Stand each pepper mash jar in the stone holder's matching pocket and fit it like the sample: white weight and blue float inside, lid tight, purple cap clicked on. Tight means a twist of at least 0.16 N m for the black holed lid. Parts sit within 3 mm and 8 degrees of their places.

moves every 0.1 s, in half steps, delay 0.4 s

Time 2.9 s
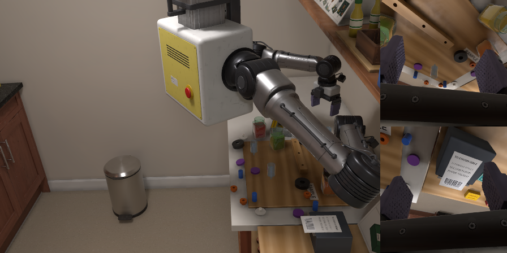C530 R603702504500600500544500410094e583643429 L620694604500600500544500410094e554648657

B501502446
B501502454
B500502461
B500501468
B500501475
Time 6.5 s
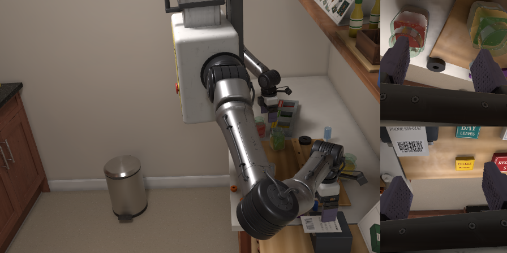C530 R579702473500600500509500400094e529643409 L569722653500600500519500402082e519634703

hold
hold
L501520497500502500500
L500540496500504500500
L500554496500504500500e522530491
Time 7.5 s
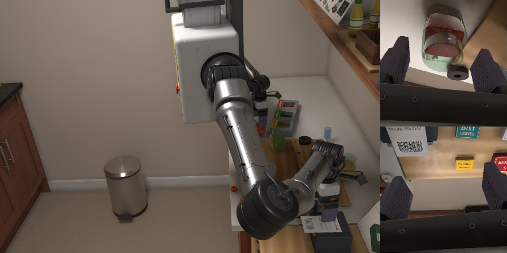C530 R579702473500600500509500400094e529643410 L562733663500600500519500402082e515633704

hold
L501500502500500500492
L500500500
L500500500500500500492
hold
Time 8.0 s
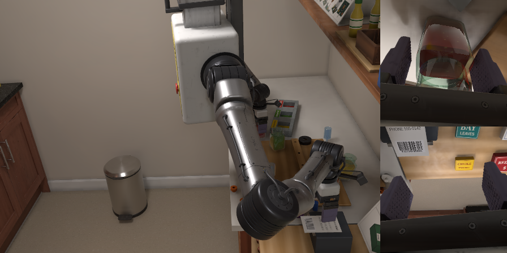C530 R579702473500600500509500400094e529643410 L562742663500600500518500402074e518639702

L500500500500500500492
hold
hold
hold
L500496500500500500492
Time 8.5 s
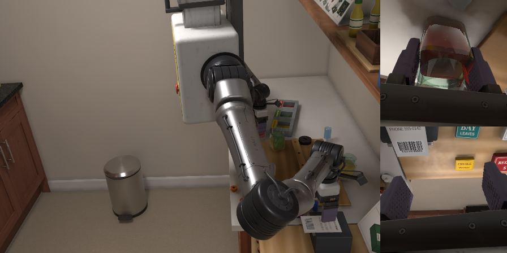C530 R579702473500600500509500400094e529643409 L562742663500600500518500402058e518638702

L504476503
L510452511500502500500
L524434531500508500500
L537432549500512500500
L557454572500516500500
L571482590500520500500
L579498602500524500500
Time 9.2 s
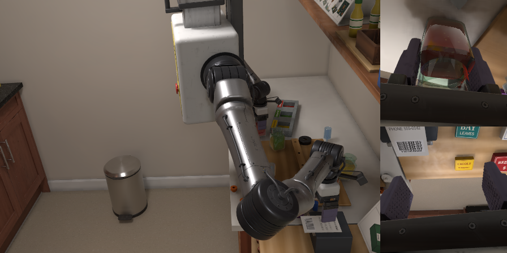C530 R579702473500600500509500400094e529643409 L563737664500600500518500402056e517636703

L581498603502524499500
L581498603502524499500
L581498603502524499500
L582498605502524499500
L581498603502524499500e568528476
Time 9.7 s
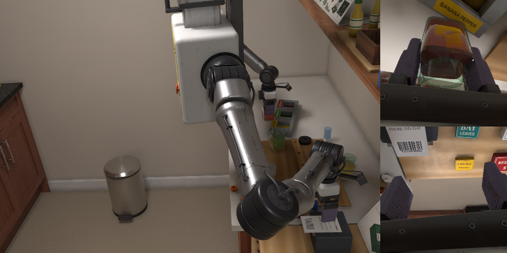C530 R579702473500600500509500400094e529643409 L577728683500600499502499400056e518630704

L577498598502524499500
L571500590502522499500
L549510565502516499500
L530520539502510499500
L512516516
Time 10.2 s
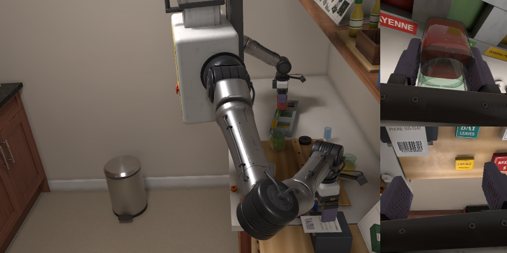C530 R579702473500600500509500400094e529643410 L598728709500600499481499402056e531637700

L504506505
L501500502501500502500
hold
hold
L497500499
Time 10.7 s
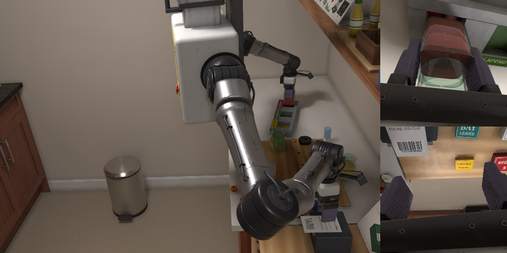C530 R579702473500600500509500400094e529643410 L610731724501600499469500405056e546645691

L497502499501498497500
L497506499
L498510501
L500514500
L500516500
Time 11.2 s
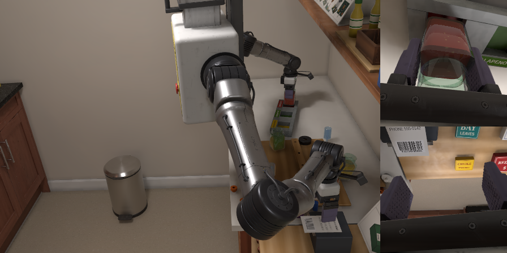C530 R579702473500600500509500400094e529643409 L610731724500600500469500405056e547645691

L502518499
L502518499
L500518500
L500516500
L500510500
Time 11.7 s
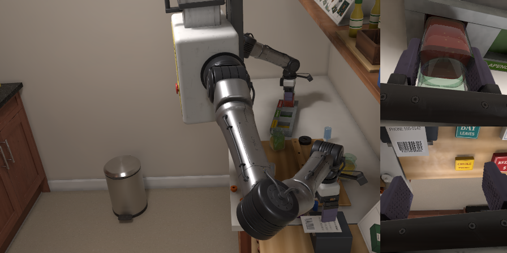C530 R579702473500600500509500400094e529643409 L609735724501600500470501405056e547647690

hold
L500502500
hold
L500504500500500500526
hold
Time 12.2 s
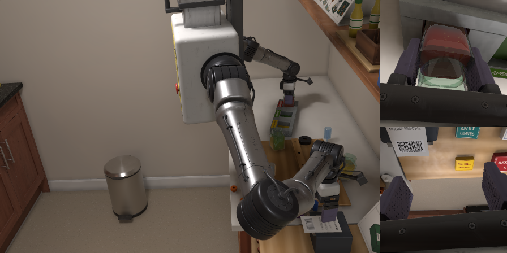C530 R579702473500600500509500400094e529643409 L609739724501600500470500405056e550651687

hold
hold
hold
hold
hold
hold
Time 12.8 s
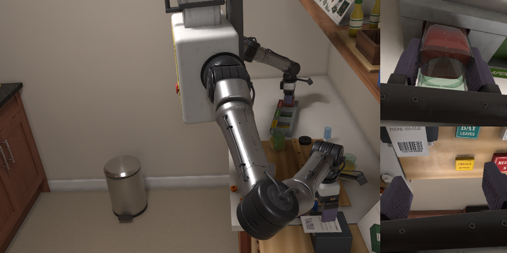C530 R579702473500600500509500400094e529643410 L610739724500600500470500405058e550651686

L500496500
L500476500
L501452502
L500432500
L499426494
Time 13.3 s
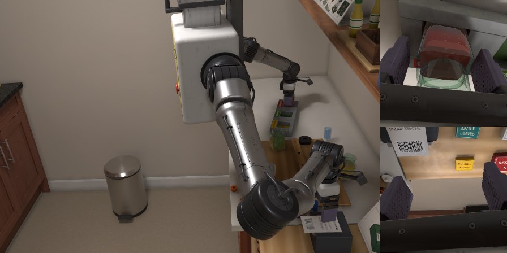C530 R579702473500600500509500400094e529643409 L610739724501600500470500405082e550651686

L491438478500496500500e461448539
L484456459498492501500
L477478435498488501500
L472492416498486501500
L465502397500482500500
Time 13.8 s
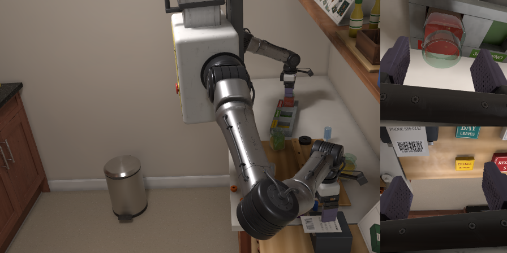C530 R579702473500600500509500400094e529643409 L609725723501600501470501405082e543642694

L460502386500480500500
L457502381498480501500
L459502380498480501500
L458502378498478501500
L458504378498478501500
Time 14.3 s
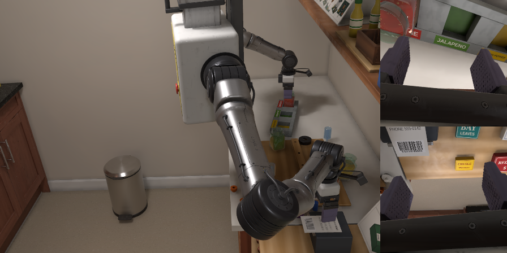C530 R579702473500600500509500400094e529643409 L602721703501600501482501402082e532634701

L459502380498478501500e505512496
L459502380498480501500e516514492
L459502380498480501500
L459502380500478500500
L460502386500480500500
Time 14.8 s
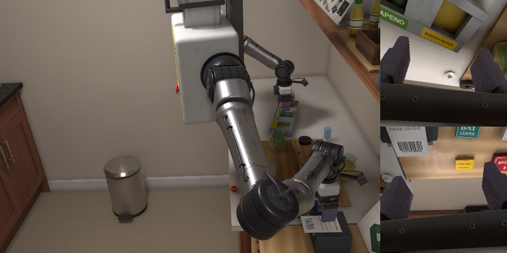C530 R579702473500600500509500400094e529643409 L591721672501600501501501400082e527633702

L466502399498482501500
L474508424498486501500
L482512449500490500500
L490508476
hold
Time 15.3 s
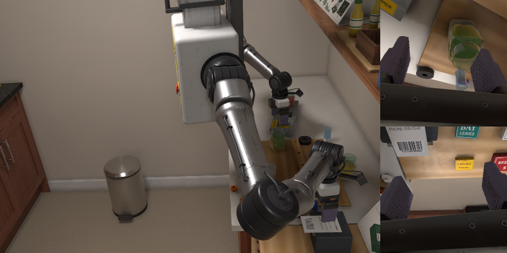C530 R579702473500600500509500400094e529643409 L581721642501600501519500402082e532640699

L500500500
hold
L500504500
L500522500498496501500
L500542500499492503500
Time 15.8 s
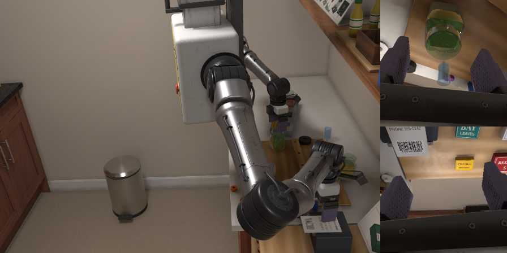C530 R579702473500600500509500400094e529643409 L577723632501600500525500403082e535646695

L500554500
L500556500
L500554500
L500546500499500498492
L500528500
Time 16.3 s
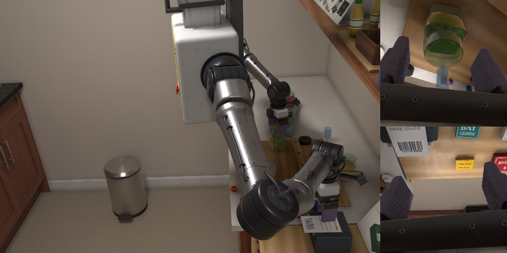C530 R579702473500600500509500400094e529643409 L577729632499600500528500404082e535648694

hold
hold
hold
L500500500500500500492
hold
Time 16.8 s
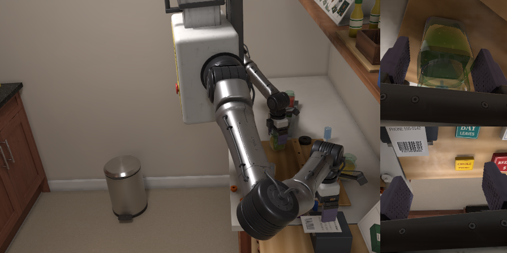C530 R579702473500600500509500400094e529643409 L577740632500600500529500404082e536654691

L500500500500500500492
hold
L500500500500500500492
hold
hold
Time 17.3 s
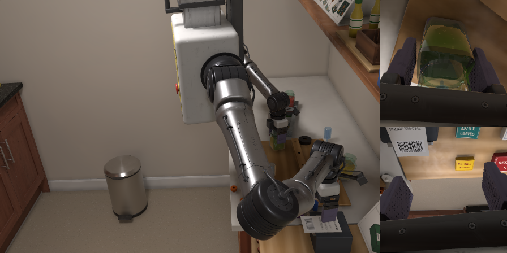C530 R579702473500600500509500400094e529643409 L577740632500600500529500404061e536654691

L500496500e507494501
L504478507500500500492
L509456522
L519450553
L529454582
L538466606
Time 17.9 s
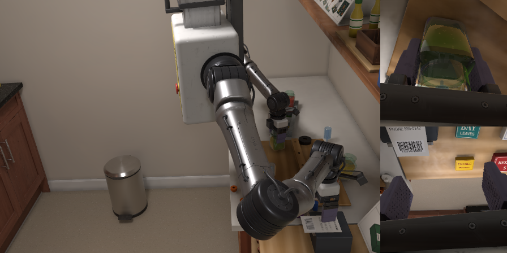C530 R579702473500600500509500400094e529643409 L577740632500600500529500404056e536654691

L543478619
L544490623502504499500
L545494625502514499500
L545496625502538499500
L545498625500558500500e508482503
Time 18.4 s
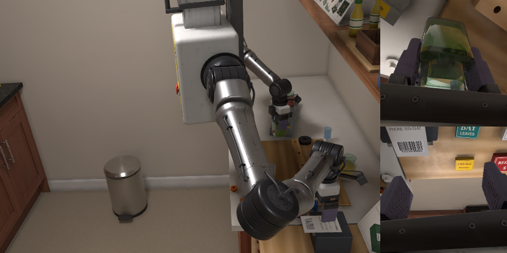C530 R579702473500600500509500400094e529643409 L583729648500600499528499404056e532643698

L543498619500566500500e515488499
L540500610502564499500e518498496
L527510578502548499500e519508493
L517518548502530499500
L507514519
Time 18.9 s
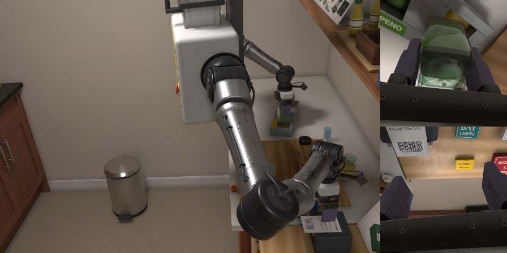C530 R579702473500600500509500400094e529643409 L594728680500600499505499400056e530637701

L503506505
L500500500500502500500
hold
hold
L502500499
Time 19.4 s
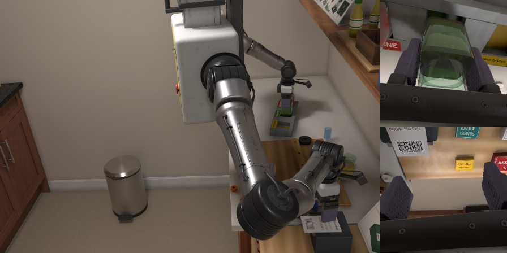C530 R579702473500600500509500400094e529643409 L601731698500600500469500405056e534638699

L502504499
L502508499
L500510500
L500514500
L498516501
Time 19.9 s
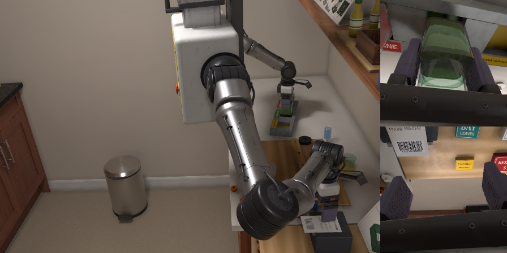C530 R579702473500600500509500400094e529643409 L601731698500600500469500405056e534638699

L498518501
L500520500
L502518499
L500516500
hold
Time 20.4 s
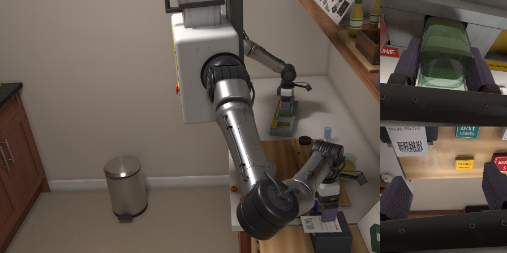C530 R579702473500600500509500400094e529643409 L601735698500600500469500405056e535640698

L500502500
hold
hold
L500504500500498500526
hold
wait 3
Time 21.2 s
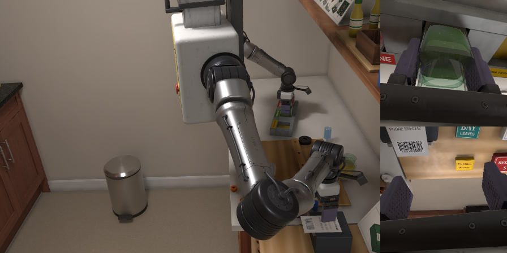C530 R579702473500600500509500400094e529643409 L601739698500600500469500405056e536643696

hold
hold
hold
L500486500
L500462500
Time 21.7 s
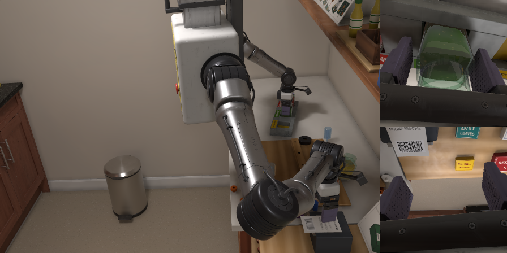C530 R579702473500600500509500400094e529643409 L601740698500600500469500405080e536643696

L501436502
L503418501
L506424486
L512450461499498503500
L520476428500498504500
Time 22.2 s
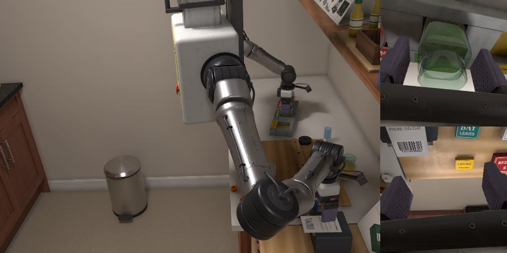C530 R579702473500600500509500400094e529643409 L601735698500600500469500405082e535641697

L530492401501496506500e541510484
L537498384501494506500
L538500377502494508500
L538500372500494509500
L540500372500494509500
